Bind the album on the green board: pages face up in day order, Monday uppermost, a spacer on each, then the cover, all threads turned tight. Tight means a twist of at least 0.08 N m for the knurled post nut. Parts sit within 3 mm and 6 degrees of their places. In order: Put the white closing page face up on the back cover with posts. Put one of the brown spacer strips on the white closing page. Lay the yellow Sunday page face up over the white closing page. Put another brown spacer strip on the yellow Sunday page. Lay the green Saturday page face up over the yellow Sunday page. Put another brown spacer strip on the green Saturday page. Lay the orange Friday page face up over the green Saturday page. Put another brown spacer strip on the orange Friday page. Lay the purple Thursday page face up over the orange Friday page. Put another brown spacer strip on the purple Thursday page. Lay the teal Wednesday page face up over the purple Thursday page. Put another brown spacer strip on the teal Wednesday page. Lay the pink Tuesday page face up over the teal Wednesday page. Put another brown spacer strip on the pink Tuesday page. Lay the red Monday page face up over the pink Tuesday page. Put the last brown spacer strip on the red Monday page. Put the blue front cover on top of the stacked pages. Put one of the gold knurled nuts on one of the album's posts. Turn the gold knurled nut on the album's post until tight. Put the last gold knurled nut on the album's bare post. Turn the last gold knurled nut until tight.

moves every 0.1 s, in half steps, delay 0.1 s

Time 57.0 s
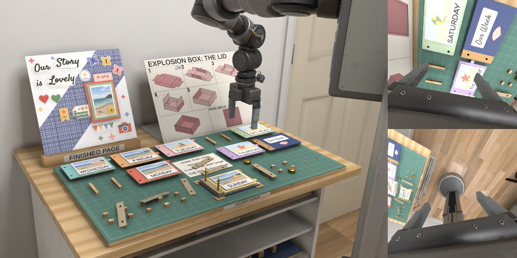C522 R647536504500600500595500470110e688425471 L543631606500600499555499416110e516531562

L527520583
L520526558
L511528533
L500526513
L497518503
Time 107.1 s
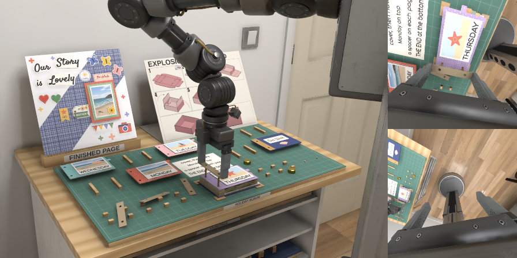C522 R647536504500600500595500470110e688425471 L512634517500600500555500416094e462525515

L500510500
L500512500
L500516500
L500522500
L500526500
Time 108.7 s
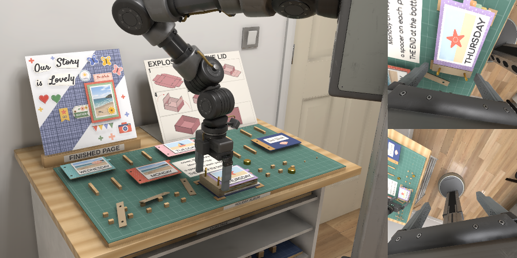C522 R647536504500600500595500470110e688425471 L512640517500600500555500416110e464528517

L476440503
L450456508
L425480513
L404496519
L391498521
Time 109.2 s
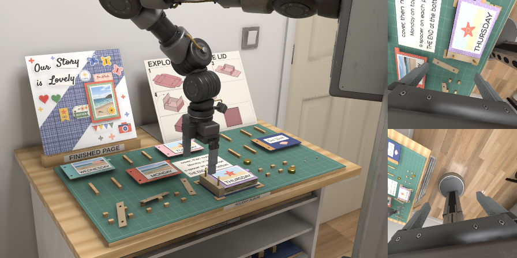C522 R647536504500600500595500470110e688425471 L498631519500600500555500416110e457516504

L385500521
L382500523e485472454
L382500523e490482464
L384500523502502501500e494488473
L383500521
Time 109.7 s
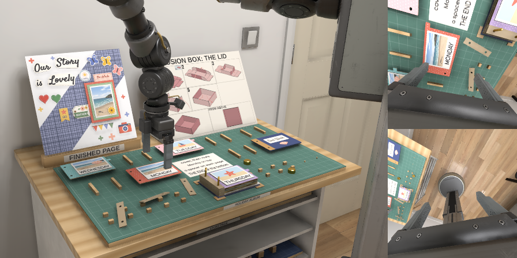C522 R647536504500600500595500470110e688425471 L468631525500600500555500416110e454510494

L383500521
L382498523
L384500523
L384500523
L387502522
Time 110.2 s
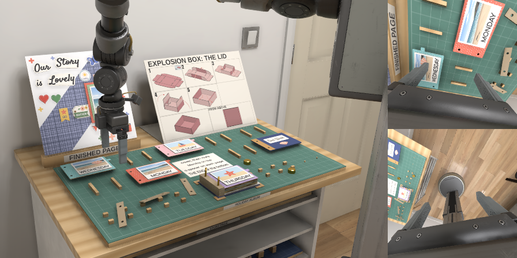C522 R647536504500600500595500470110e688425471 L438631531501600500554500416110e455511497

L391510521
L402520518
L429526514
L458528508
L485524502
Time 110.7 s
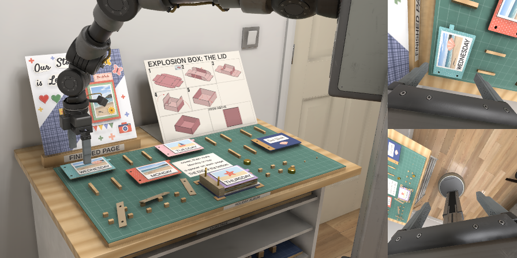C522 R647536504500600500595500470110e688425471 L417636535501600500554500416110e459522508

L496518499
hold
hold
hold
hold
L500510500
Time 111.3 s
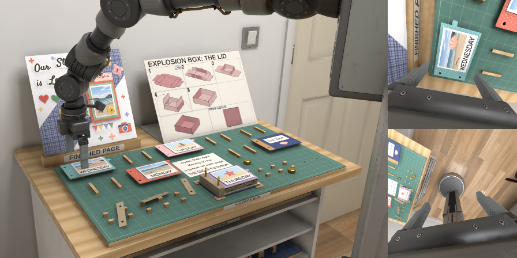C522 R647536504500600500595500470110e688425471 L417638535500600500554500416110e459524509

L500522500
L502532501
L500536500
L500530500
L501520498
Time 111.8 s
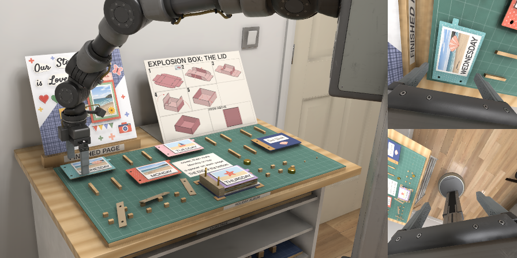C522 R647536504500600500595500470110e688425471 L417645535500600500554500416110e462532512

L502508501500500500500
hold
hold
L500500500500500500478
hold
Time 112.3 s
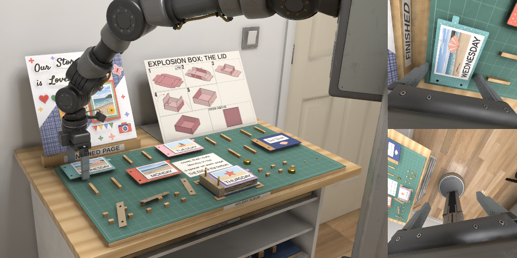C522 R647536504500600500595500470110e688425471 L417646535500600500554500416110e462533512

hold
hold
hold
hold
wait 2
L500486500
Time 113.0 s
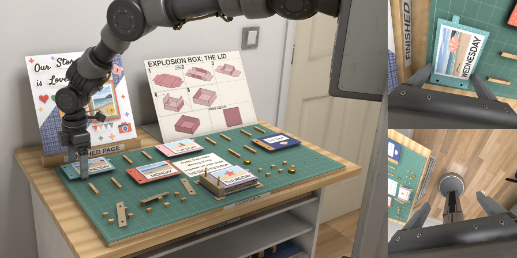C522 R647536504500600500595500470110e688425471 L417647535500600500554500416093e462533512

L502472501
L506448500
L518436495
L542436492
L569450487
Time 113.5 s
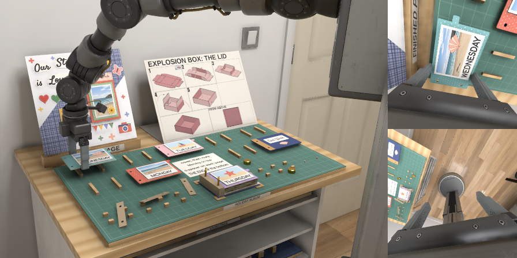C522 R647536504500600500595500470110e688425471 L419636535500600500554500416093e458519506

L592468486
L603484485e485470452
L613496486
L613500486
L613500484
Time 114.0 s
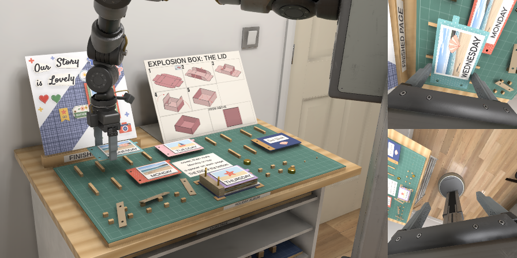C522 R647536504500600500595500470110e688426471 L444631532500600500554500416093e454511495

L614500483
L613500484
L612500484
L612500484
L613500484
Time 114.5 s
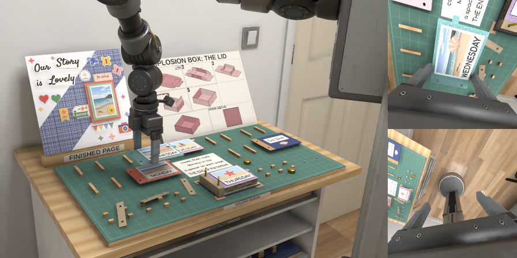C522 R647536504500600500595500470110e688426471 L472631527500600500554500416093e454511496

L612500484
L611500486
L613500484
L611500486e528542571
L603502485e535542576
